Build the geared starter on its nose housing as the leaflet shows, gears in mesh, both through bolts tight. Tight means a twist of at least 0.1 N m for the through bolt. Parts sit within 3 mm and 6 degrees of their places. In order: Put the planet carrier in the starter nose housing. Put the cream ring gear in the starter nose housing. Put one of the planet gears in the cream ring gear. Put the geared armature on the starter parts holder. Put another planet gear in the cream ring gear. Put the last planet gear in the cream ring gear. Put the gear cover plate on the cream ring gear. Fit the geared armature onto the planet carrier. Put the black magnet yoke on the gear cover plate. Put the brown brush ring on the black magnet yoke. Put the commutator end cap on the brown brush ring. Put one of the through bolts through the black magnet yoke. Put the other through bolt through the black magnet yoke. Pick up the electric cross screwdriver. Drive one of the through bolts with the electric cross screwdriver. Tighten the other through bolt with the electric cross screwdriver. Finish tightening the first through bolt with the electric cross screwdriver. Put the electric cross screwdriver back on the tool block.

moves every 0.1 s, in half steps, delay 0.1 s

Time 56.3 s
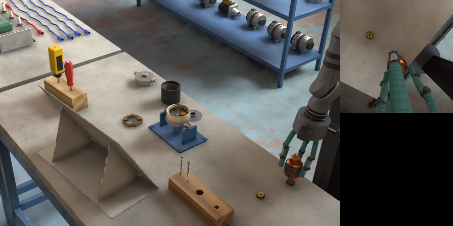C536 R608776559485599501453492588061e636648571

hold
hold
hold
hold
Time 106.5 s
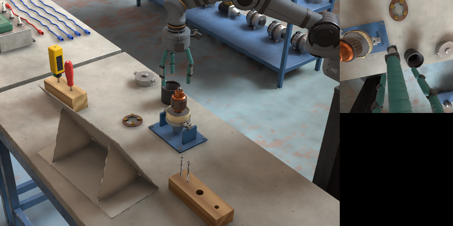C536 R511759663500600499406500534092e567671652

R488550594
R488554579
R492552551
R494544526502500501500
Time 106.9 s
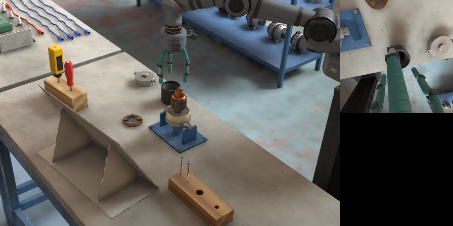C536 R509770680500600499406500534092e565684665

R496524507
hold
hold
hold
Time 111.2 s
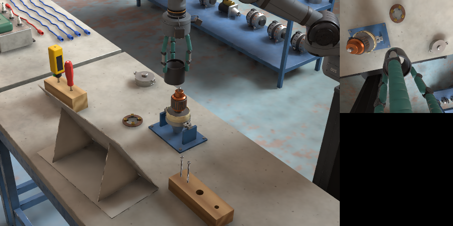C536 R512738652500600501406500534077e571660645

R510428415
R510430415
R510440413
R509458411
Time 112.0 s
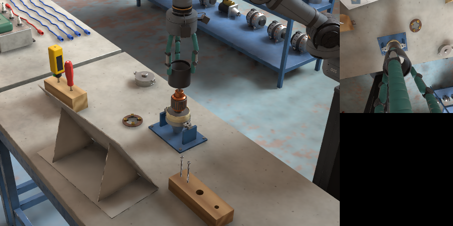C536 R515727624500600500406500534077e575654628

hold
R502494500
hold
hold
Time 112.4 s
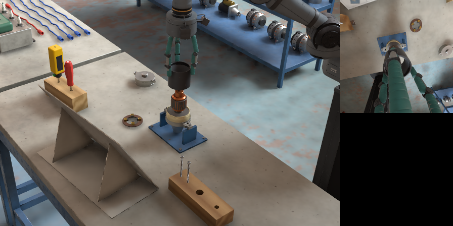C536 R515727624500600500406500534077e574654628

hold
R505494503
hold
hold
hold
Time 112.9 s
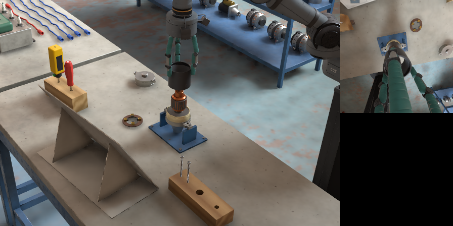C536 R516727624500600500406500534077e575654628

hold
R502506501
R502520501
R504534499
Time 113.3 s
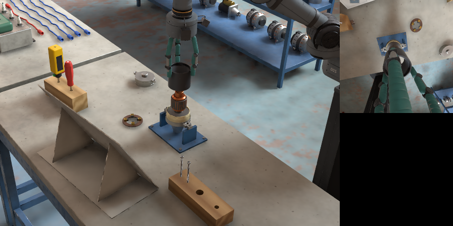C536 R516730624500600500406500534077e575654628

R502540500
R502546500
R502548501
R504550501
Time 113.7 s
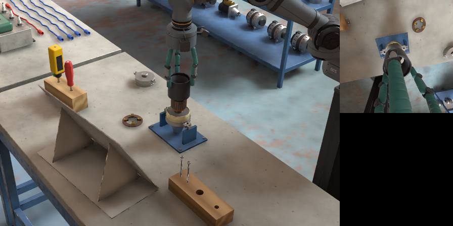C536 R516741624500600500406500534077e574656627

R504548499
R502542500e494522491
R502536500
R502528501
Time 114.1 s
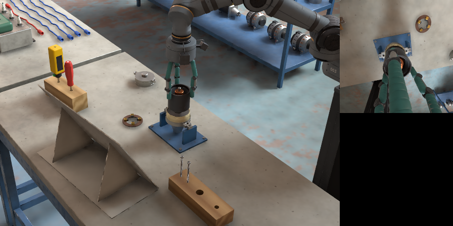C536 R516751624500600500406500534077e573660626

R502518501
R502506501
hold
hold
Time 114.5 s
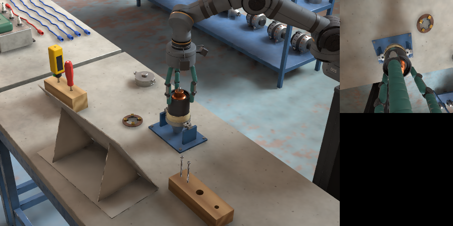C536 R516755624500600500406500534077e572662626

R502502500500500500511
hold
hold
R500500500
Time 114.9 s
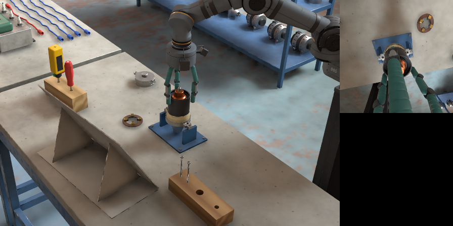C536 R516755624500600500406500534088e572662625

hold
hold
R500488500
R500466500
R500442500
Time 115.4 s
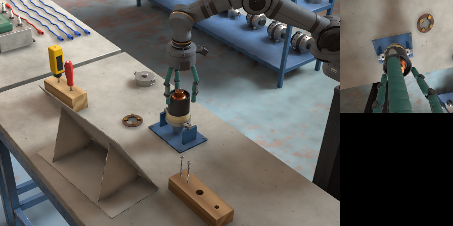C536 R516753624500600500406500534088e573661626

R502426500
R500428500
R500442500
R500464500
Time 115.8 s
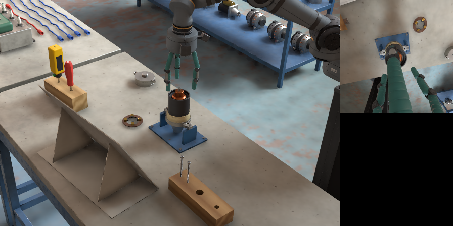C536 R516738624499600500406499534088e575655627

R500486500
hold
hold
hold
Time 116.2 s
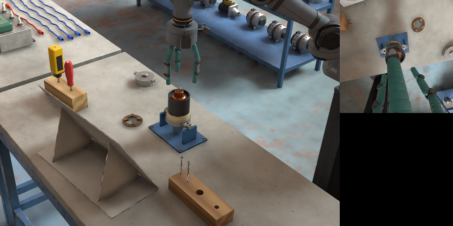C536 R516735624500600500406500534088e575655627

hold
hold
R498500500
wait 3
B500498500
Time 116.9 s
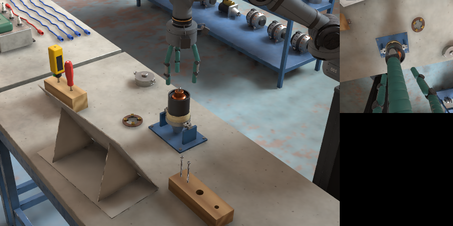C536 R516735624500600500406500534088e575655627

B500492502
B500483503
B500473505
R497502505 B500465506
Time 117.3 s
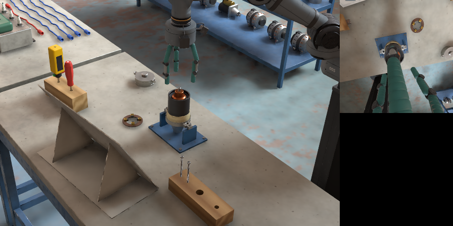C536 R513735627499600500406499533088e571655631

B500457508
B499450509
B498444511
B498439512
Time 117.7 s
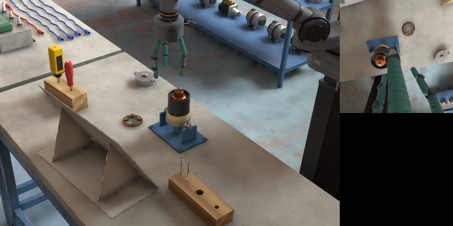C536 R503735636500600500405499531088e562655641

B498436512
B497434512
B496433513
B496432513
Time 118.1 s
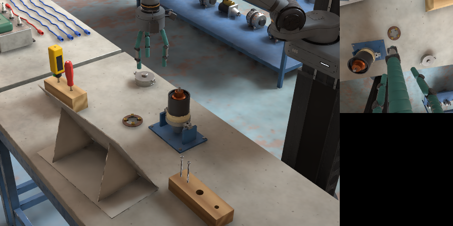C536 R485735655500600500404500527088e542655664

B495433512
B494435512
B494438512
B494443511
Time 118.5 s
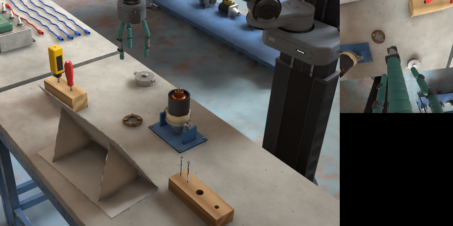C536 R471735670500600500403500524088e529655679

B495449510
B495455508
B495463507
B496470506
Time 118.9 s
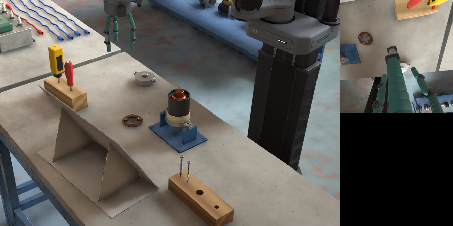C536 R457735684500600500402500521088e514655696

B497479504
B498488502
hold
hold
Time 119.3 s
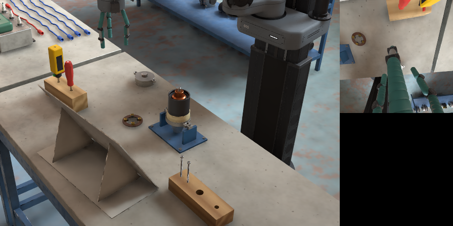C536 R452735689500600500402500519088e510655700

hold
hold
hold
R507516486500500500504
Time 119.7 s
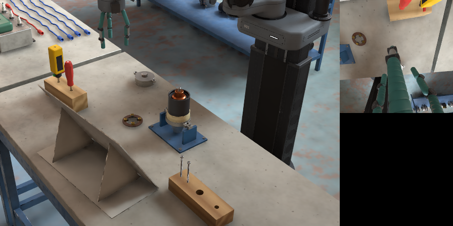C536 R453735688500600500402500519088e510655700

R513532468
R519548452
R524560445
R527566440
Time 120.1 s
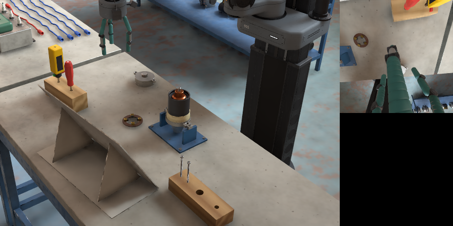C536 R455742682500600500402500519092e511656696

R527566440
R528566438
R528566438
R526566438
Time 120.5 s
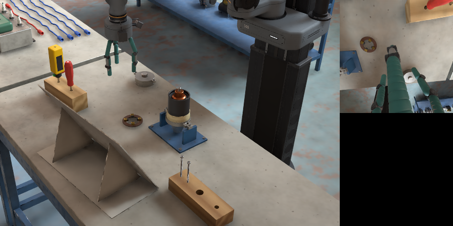C536 R462758667500600500402500519092e514663683

R524566439
R526568438
R526566438
R527564440
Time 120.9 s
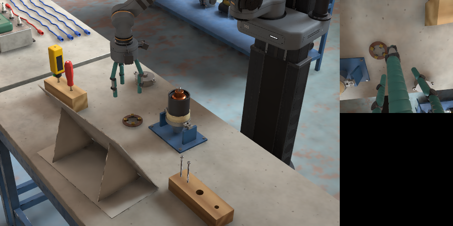C536 R468773654500600500402500520092e515672674

R524558445
R516544457
R511530471
R507516486
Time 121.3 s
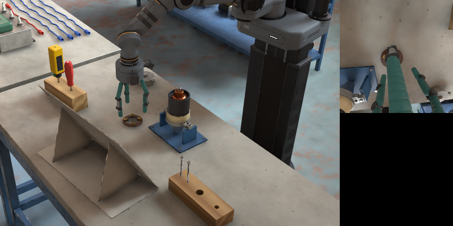C536 R472784644500600501402500519092e516679668

hold
hold
hold
R500508500
